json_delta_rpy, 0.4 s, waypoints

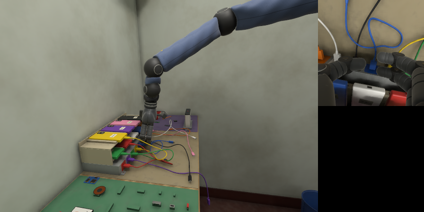R 930 -108 850, 19 0 -98, -39 92 -7, 19, tips 0 -21 159, 15 20 160, -15 22 160. Base. Camera 495 499 1200, 49 -84 -23, -87 -49 -5

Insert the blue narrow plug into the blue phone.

{"arm": {"position": {"x": -36.8, "y": -40.9, "z": 29.3}, "rotation": {"roll": 1.8, "pitch": 2.1, "yaw": 39.7}, "grip": 0.12, "thumb": {"thumb_x": 0.0, "thumb_y": 0.1, "thumb_z": 0.0}, "index": {"index_x": 0.0, "index_y": -0.2, "index_z": -0.1}, "middle": {"middle_x": 0.0, "middle_y": -2.4, "middle_z": -0.1}}, "base": {"forward": 0.0, "left": 0.1, "turn_left": 0.0}}
